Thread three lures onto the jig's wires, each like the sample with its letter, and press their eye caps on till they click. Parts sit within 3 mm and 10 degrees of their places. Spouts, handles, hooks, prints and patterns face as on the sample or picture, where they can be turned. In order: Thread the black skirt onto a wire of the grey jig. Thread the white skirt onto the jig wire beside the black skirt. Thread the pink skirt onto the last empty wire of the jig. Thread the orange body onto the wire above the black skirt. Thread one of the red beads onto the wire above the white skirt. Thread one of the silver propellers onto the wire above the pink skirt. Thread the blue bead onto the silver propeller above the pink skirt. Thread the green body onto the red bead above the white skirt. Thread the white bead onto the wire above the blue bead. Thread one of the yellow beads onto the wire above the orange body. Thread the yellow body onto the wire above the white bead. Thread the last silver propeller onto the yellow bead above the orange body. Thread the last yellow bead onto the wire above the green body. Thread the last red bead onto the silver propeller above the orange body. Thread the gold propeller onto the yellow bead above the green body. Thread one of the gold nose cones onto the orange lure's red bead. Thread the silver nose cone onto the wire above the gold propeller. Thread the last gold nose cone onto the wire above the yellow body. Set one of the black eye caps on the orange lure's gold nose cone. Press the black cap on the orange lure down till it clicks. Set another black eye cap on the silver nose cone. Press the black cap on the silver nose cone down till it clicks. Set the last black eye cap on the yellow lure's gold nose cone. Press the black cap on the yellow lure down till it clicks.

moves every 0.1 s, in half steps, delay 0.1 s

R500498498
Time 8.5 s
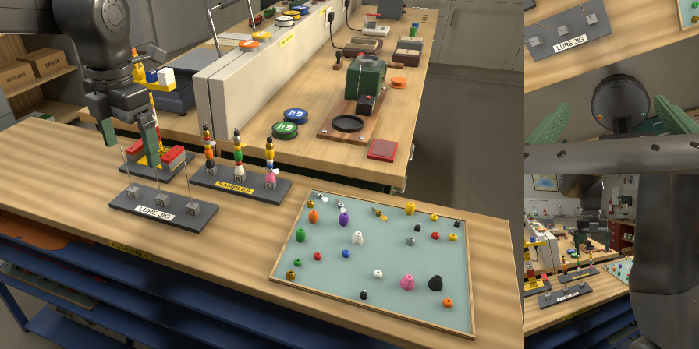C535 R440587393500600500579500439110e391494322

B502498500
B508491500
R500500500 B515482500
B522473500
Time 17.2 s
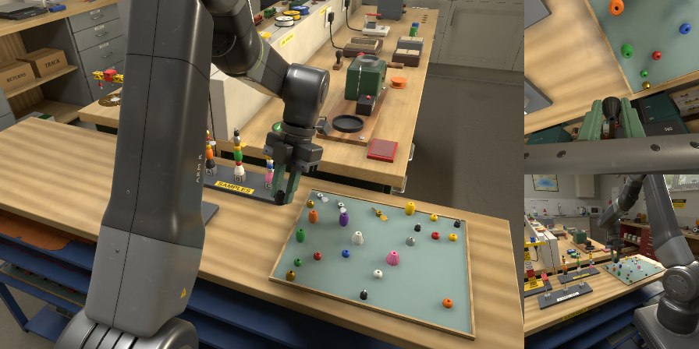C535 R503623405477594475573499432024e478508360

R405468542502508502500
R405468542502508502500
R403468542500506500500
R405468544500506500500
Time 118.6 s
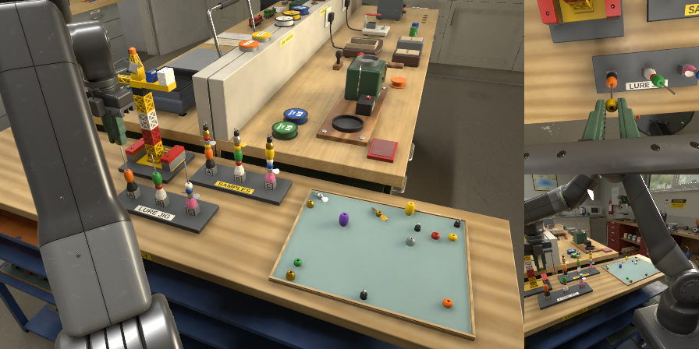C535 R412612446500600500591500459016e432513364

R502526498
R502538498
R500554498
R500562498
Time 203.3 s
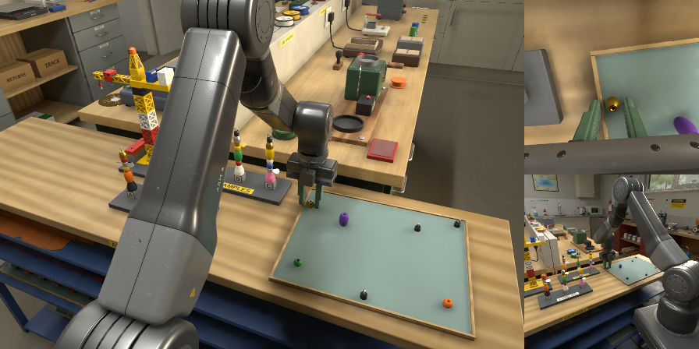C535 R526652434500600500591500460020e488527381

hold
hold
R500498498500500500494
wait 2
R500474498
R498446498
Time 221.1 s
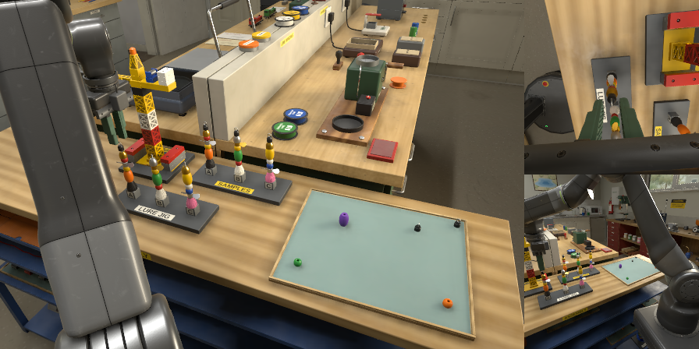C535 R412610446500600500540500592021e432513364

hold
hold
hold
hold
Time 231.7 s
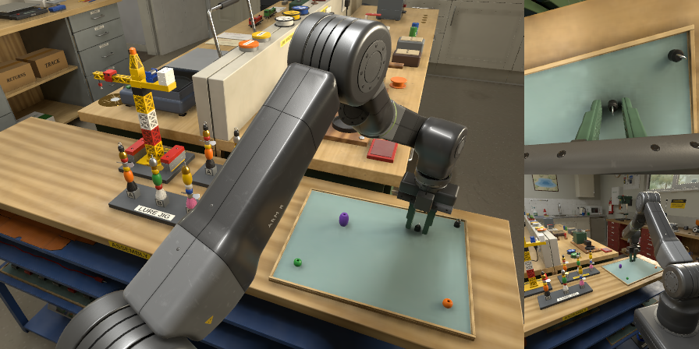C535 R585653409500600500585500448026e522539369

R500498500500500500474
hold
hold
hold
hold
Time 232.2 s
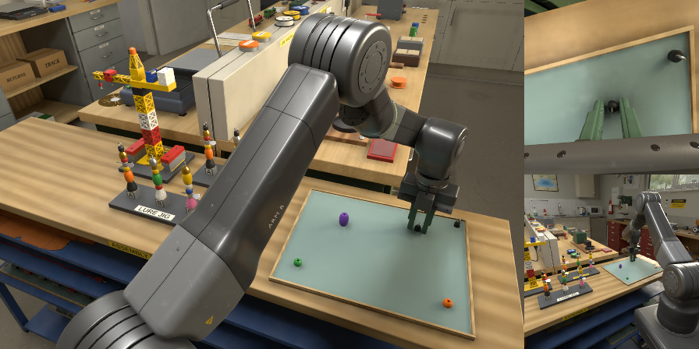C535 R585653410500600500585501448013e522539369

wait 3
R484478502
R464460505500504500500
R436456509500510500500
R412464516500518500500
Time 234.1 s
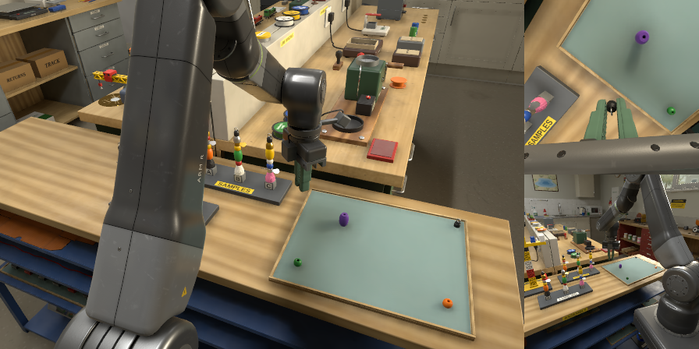C535 R516629422500600500535500407013e478510362

R400470518500532500500
R400470516500532502500
R400470516502530502500
R400470516502530500500
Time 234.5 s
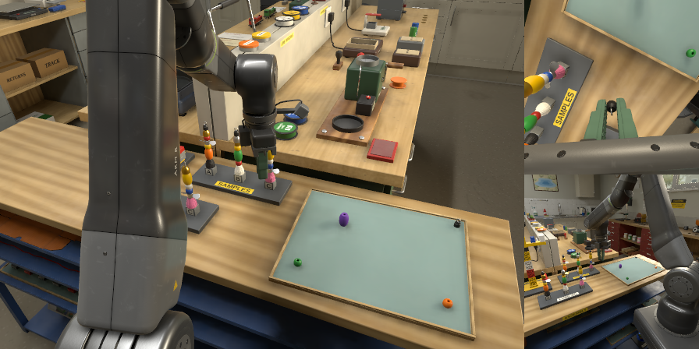C535 R494622426500600500512500401013e467506359

R400468516500530500500
R400470518500530502500
R400472518500530502500
R400472516500532502500
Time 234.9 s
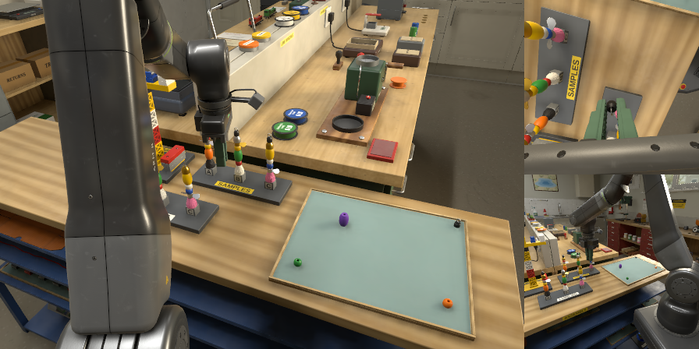C535 R471616430501600500489500401013e457504355

R398474516500532502500
R400476516502528500500
R404484516502522500500
R410488516500516502500
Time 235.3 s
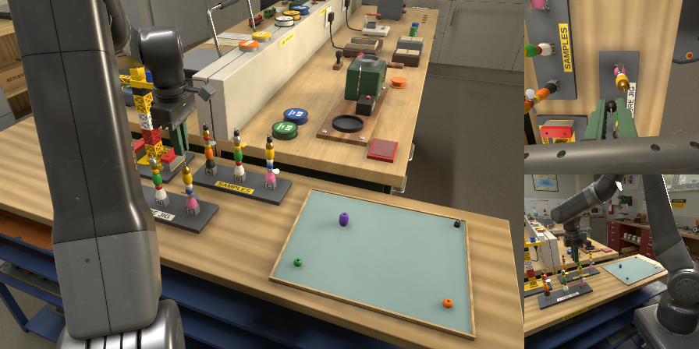C535 R449611434501600500467501406013e449504354

R432496512
R456502507
R480502500
R494500498
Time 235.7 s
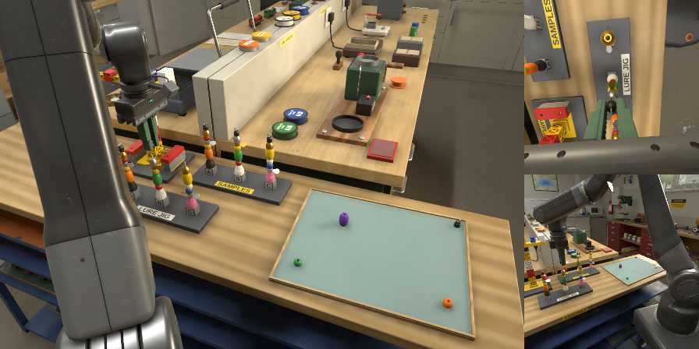C535 R433610437500600500460500408013e443506356

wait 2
R502498498
hold
R504498496
R506498496
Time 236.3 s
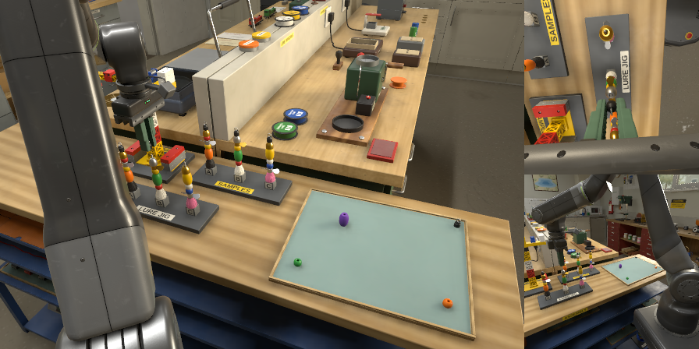C535 R432610437500600500460500408013e442506356

hold
hold
hold
R500508498
R500518498
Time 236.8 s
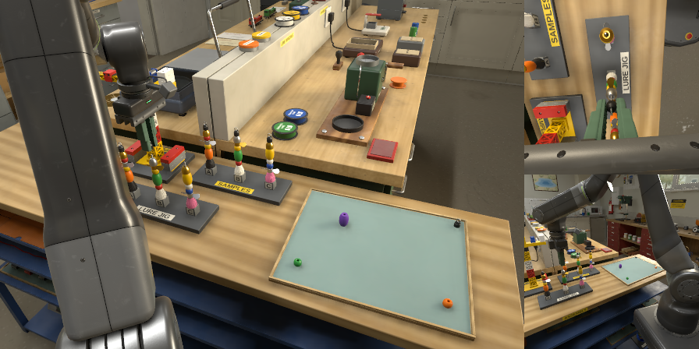C535 R433610437500600500460500408013e442506356

R500520500
R500518500
R502516498
R502512498
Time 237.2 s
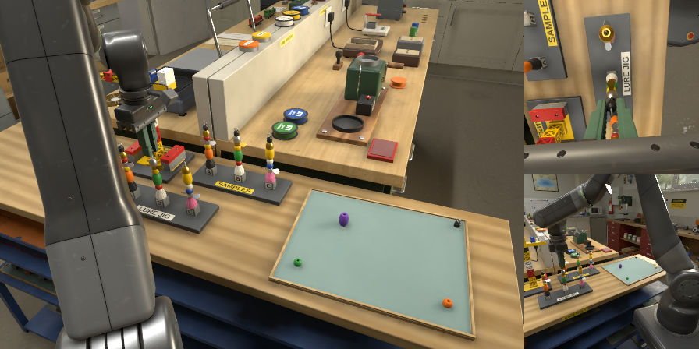C535 R433614437500600500460500408013e442507358

R500506498
hold
hold
R502500498500500500510
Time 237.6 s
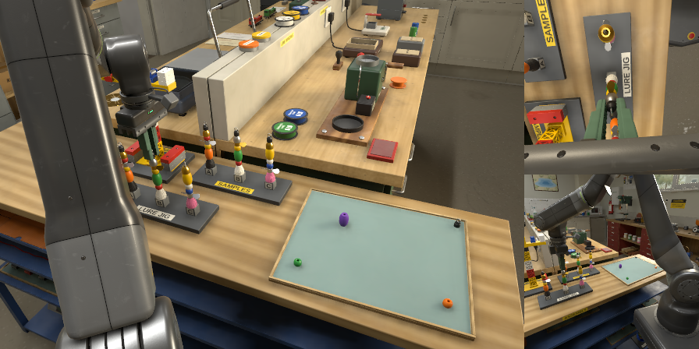C535 R433616437500600500460500408013e442507359

R502500498500500500508
hold
hold
hold
hold
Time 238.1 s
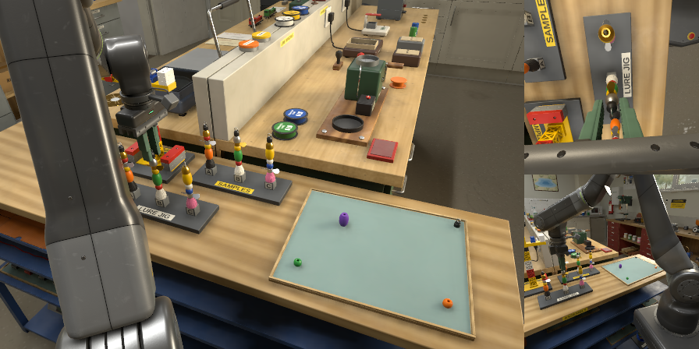C535 R433616437500600500460500408021e442508359

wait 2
R500484498
R500470498500502500486
R500476498
hold
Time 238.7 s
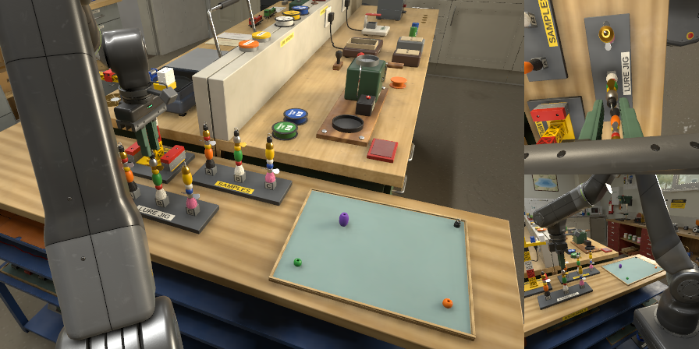C535 R433612437500600500459500409021e442507358

hold
hold
hold
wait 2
R500506498
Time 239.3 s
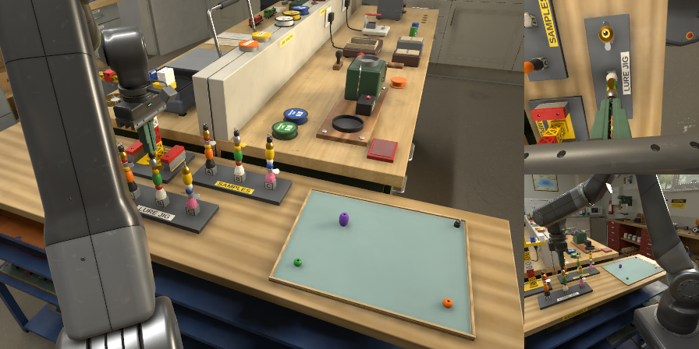C535 R433612437500600500459500409003e442507357

R500512498
R500514498
R502516498
R502522498
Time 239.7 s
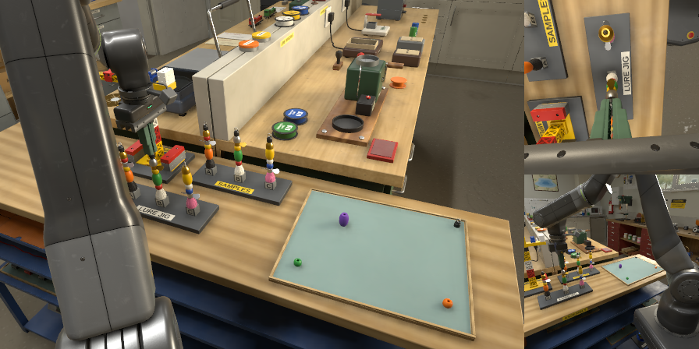C535 R433613437500600501459501409003e442507358

R502528498
hold
hold
R502512498
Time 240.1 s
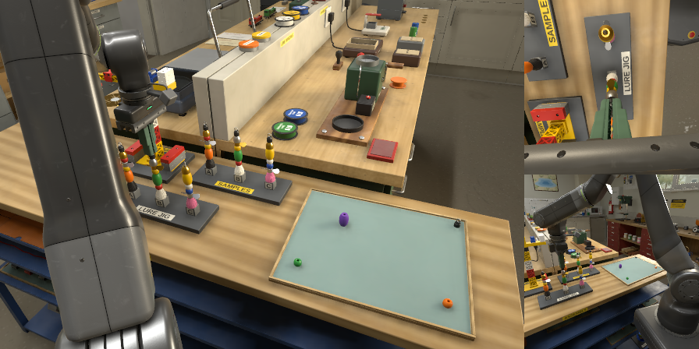C535 R433613437500600501459501409003e442507358

R502500498498500500519
R502496498
hold
hold
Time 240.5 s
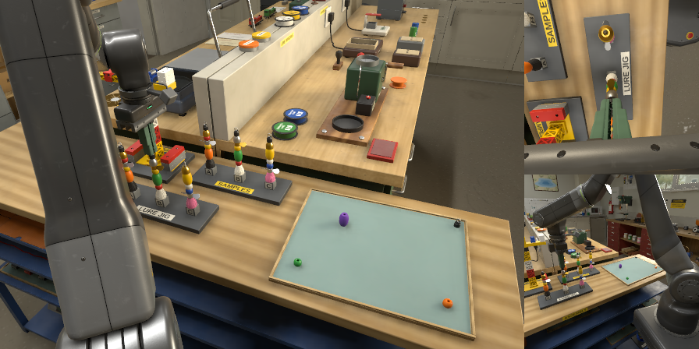C535 R433613437500600500459500409011e442507358

hold
hold
R500500498500498500500
R500502498500484500500
R500504498500472500500
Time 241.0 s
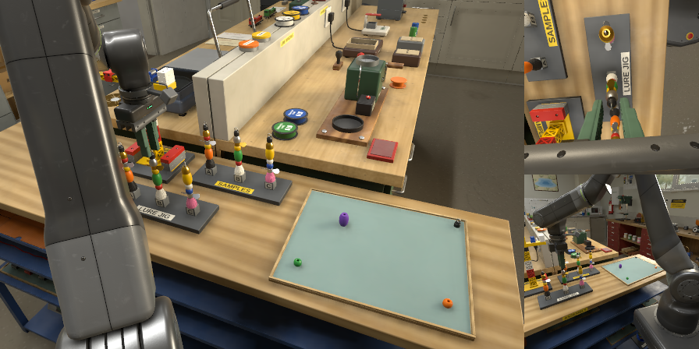C535 R433613437500600500461500408022e442507358

R502506498500466500500
R502506498500466500500
R500506498500466500500
R500504498500468500500
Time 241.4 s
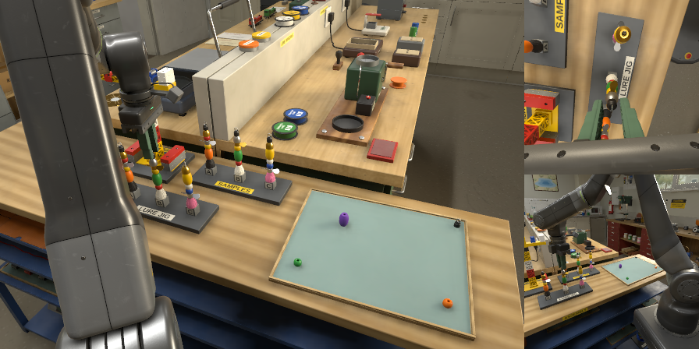C535 R433615437500600500486500401022e442507359

R500502498500482500500
hold
hold
R502498498500500500478
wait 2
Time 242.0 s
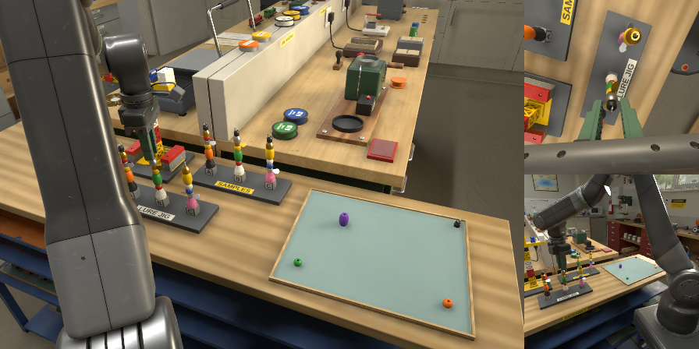C535 R433615437500600500498500400022e441508359

hold
hold
hold
hold
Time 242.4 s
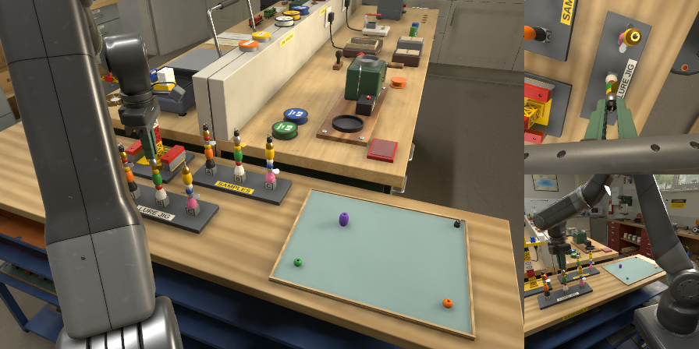C535 R433615437500600500498500400012e442508359

hold
R500496498
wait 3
R500498498502500502511
hold
R500498498500500500500
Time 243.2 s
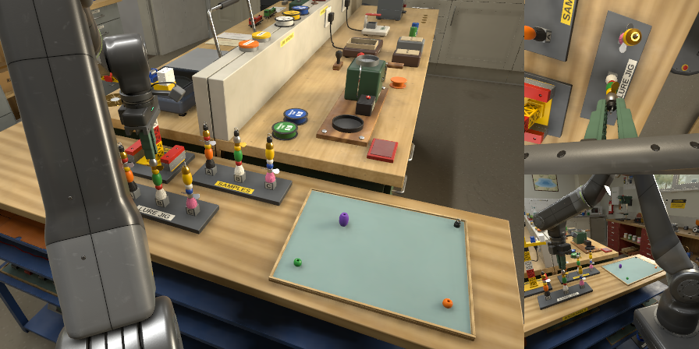C535 R433615437500600500498500400012e442507359

hold
hold
hold
R502472498500500500503
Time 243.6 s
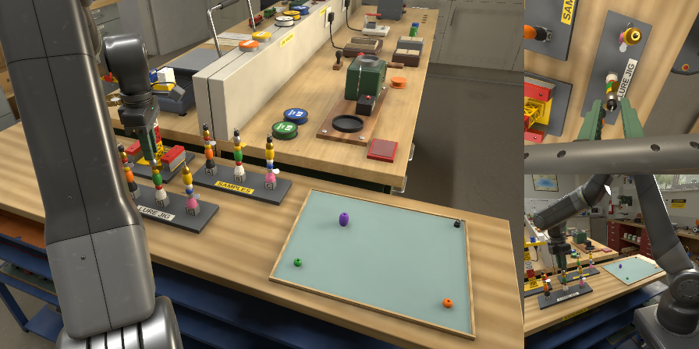C535 R433615437500600500498500400023e442507359

R510450496
R546460489500504500500
R584484484500508500500
R604502484500512500500
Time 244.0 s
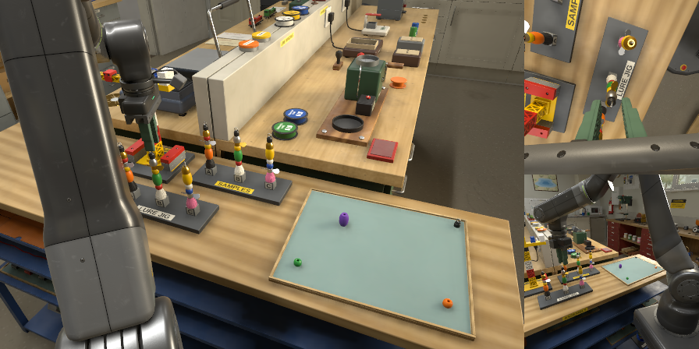C535 R437608437500600500496500400026e444505355

R606512484500516500500
R604518482500520500500
R604520482500520500500
R606520482500518500500
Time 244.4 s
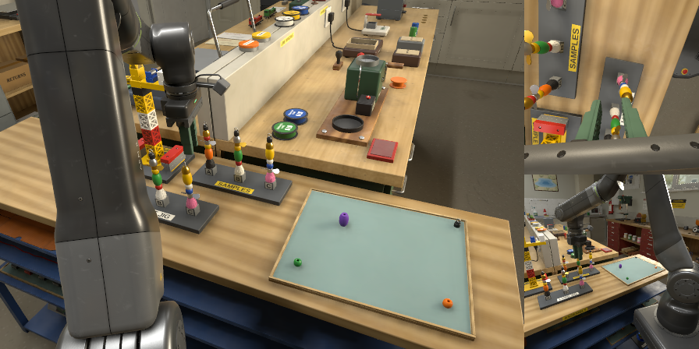C535 R460610433500600500485500401026e453504354

R606522482500518498500
R604522482500520498500
R602520484500520500500
R604520482500520500500
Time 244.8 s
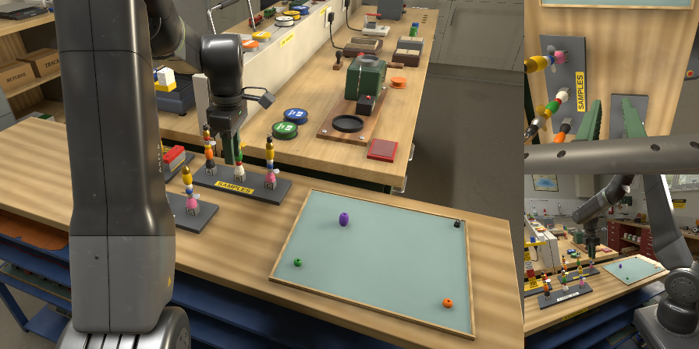C535 R483615430500600500470500405026e462504356

R604522482500518498500
R604520482500518498500
R604520482500520498500
R604522482500520498500
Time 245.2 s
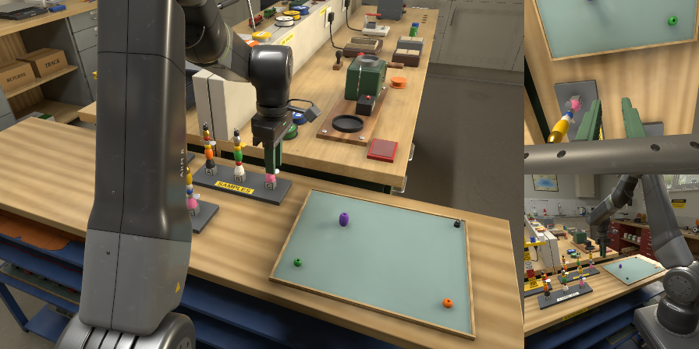C535 R506620427499600500457500410026e473507360

R602522482500518500500
R602520482500518500500
R602520482502520498500
R602522484502520498500
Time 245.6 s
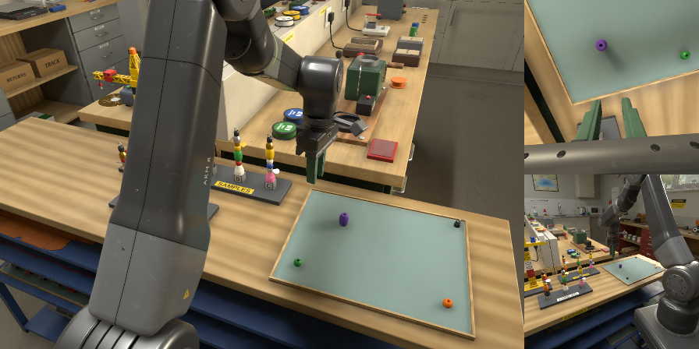C535 R529625423499600499444499417026e485512363

R604522484500518500500
R604522482500518500500
R602520482500520498500
R602520482500520498500
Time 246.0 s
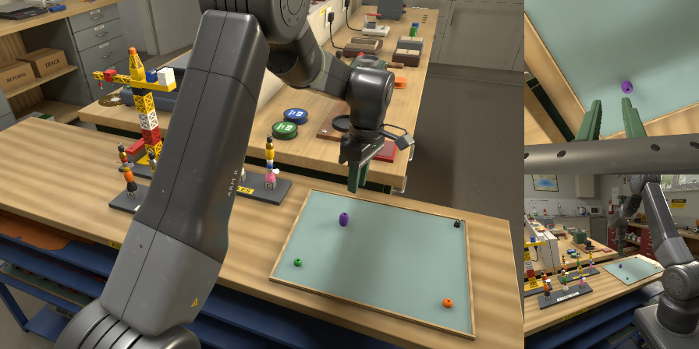C535 R552631420499600500432499427026e498519366

R602522484500518498500
R602522484500518498500
R602520484500520500500
R602520482500520500500
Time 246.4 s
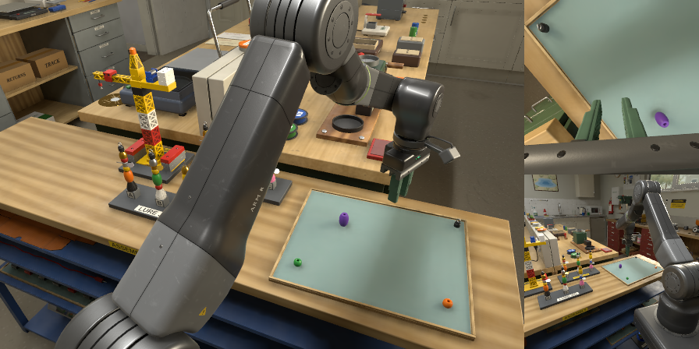C535 R575636417500600500422500437026e512529368

R600522484500518498500
R596520484500512498500
R590518486500508498500
R568514488
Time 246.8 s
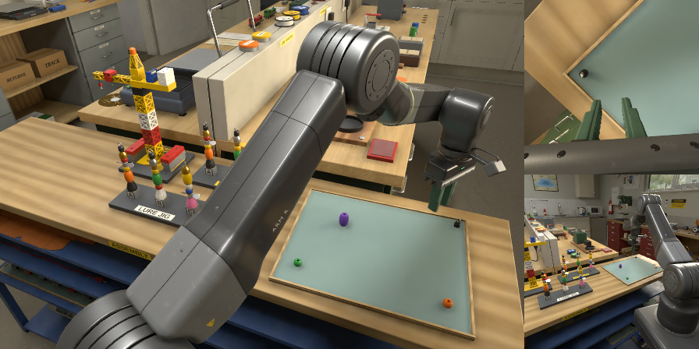C535 R598641413500600500415499448026e526543369

R544510491
R520502496502500500500
hold
hold
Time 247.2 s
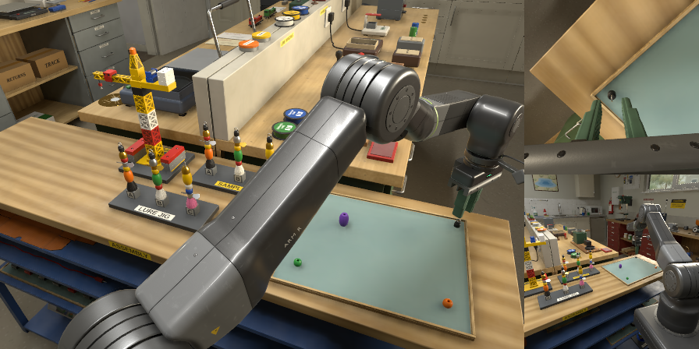C535 R609643412499600500414499450026e533553369

hold
hold
hold
R496498500
R494498502
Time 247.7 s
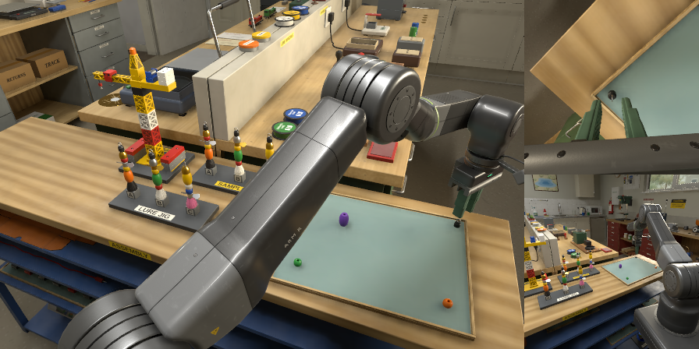C535 R609643412500600500414500450026e533552368

hold
hold
hold
R498522498
R498544498
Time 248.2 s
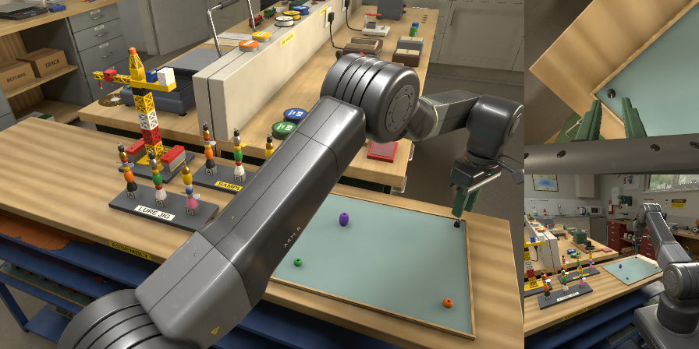C535 R609644412500600500414500450026e533552369

R498544500
R498528500
R498512498
hold
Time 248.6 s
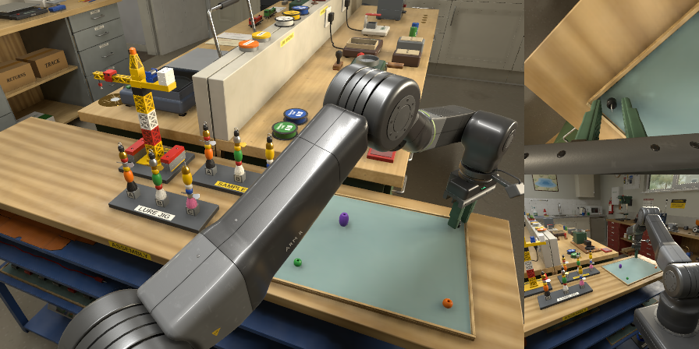C535 R609652412499600500414500450026e534556370

hold
R498498500500500498474
hold
hold
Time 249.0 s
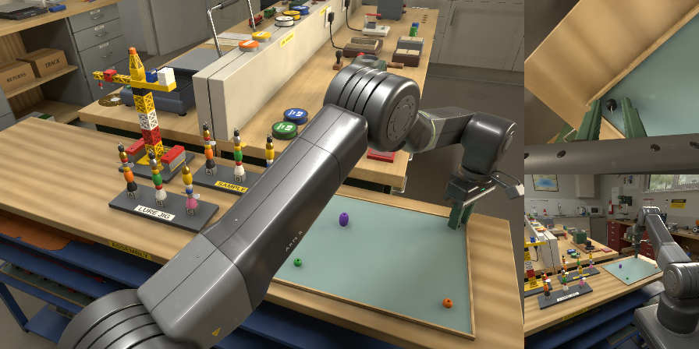C535 R609652412500600500414500450026e534556370

hold
hold
hold
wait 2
R482480500
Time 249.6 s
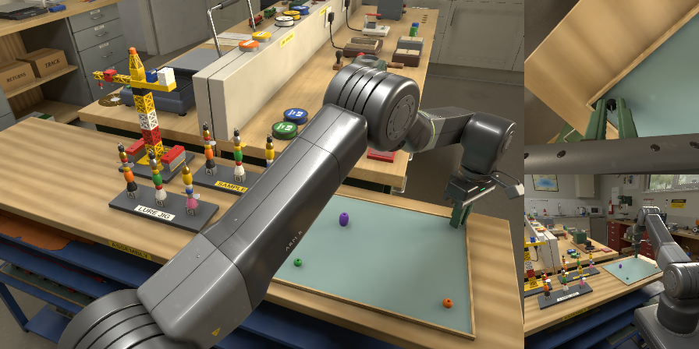C535 R609652412500600500414500450013e534556370

R464462503
R434454507500496500500
R410462510500492502500
R398466510500488500500
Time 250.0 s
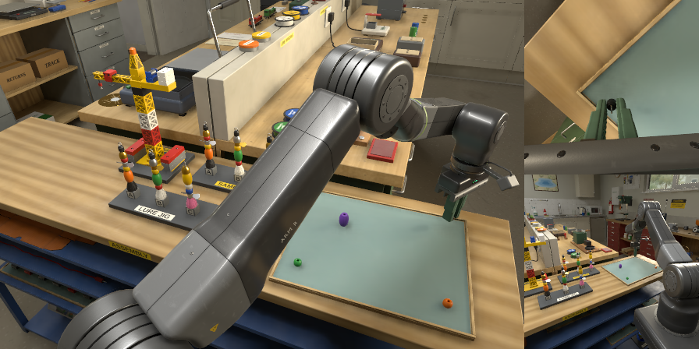C535 R604647412500600500414501449013e529547369

R396468510500486500500
R394468510498486500500
R396470510498488502500
R396470510500488502500
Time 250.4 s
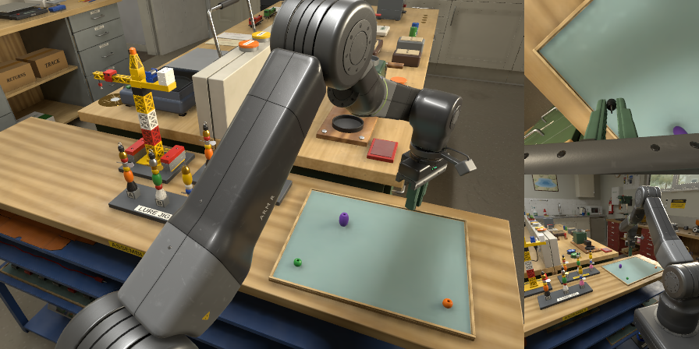C535 R578639415501600500420501440013e515531368

R396470510500486500500
R396470510500486500500
R396470510500486502500
R398470510500488502500
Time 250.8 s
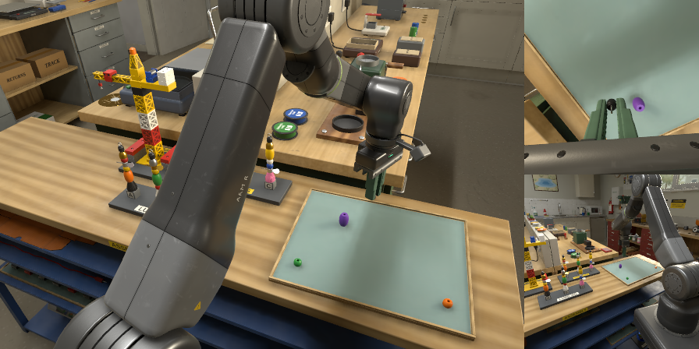C535 R556633418501600500426501433013e500520366

R398470510500488500500
R396470510500486500500
R396470510500486500500
R398470510500486502500
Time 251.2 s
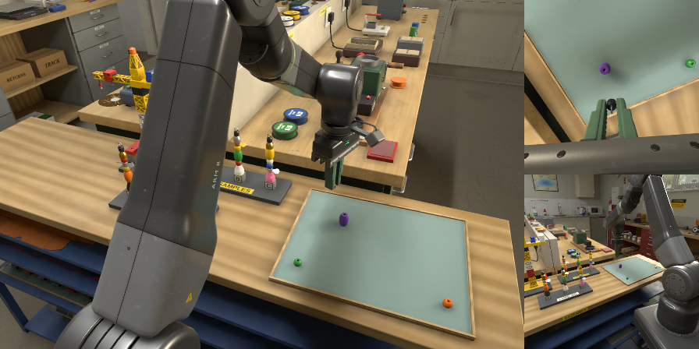C535 R533626420501600500433501425013e486512362

R398470510500486502500
R398470510502488502500
R396470508502488500500
R396470508500486500500
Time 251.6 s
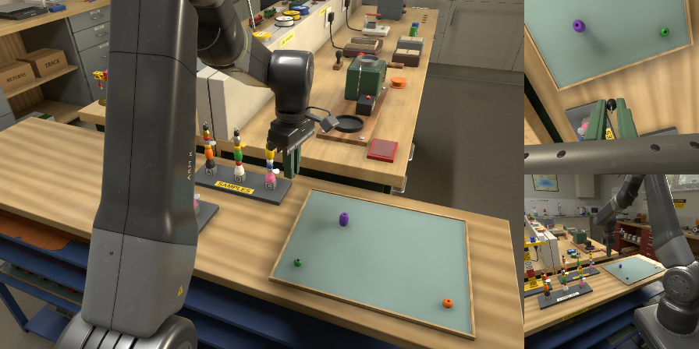C535 R510620423500600501441501419013e474506357

R398470510500486502500
R398472510500486502500
R398472508500486500500
R396474510500486500500
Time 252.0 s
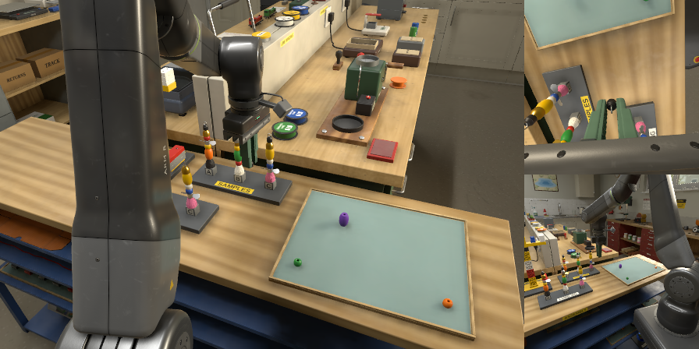C535 R487614425500600501450501413013e463502352

R396476510500488502500
R400482510500490502500
R408490508
R430498506500498502500
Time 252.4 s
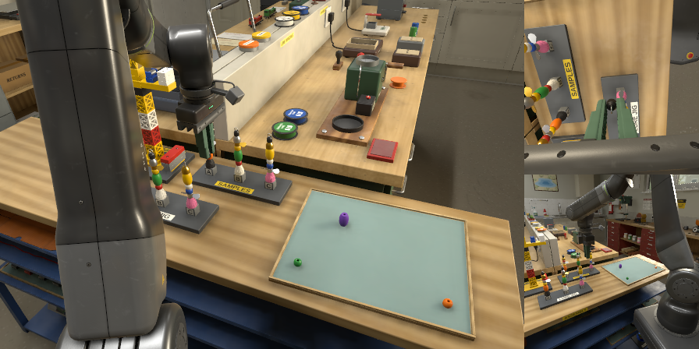C535 R464609427501600501459501409013e455501349

R454500503
R478500500
hold
hold
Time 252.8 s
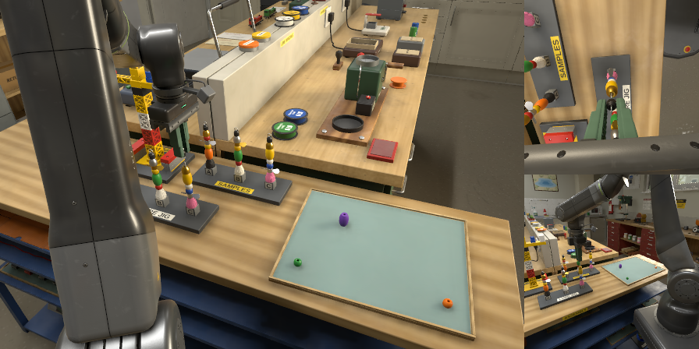C535 R453609428500600500460500409013e451501349

hold
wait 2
R504500496
hold
hold
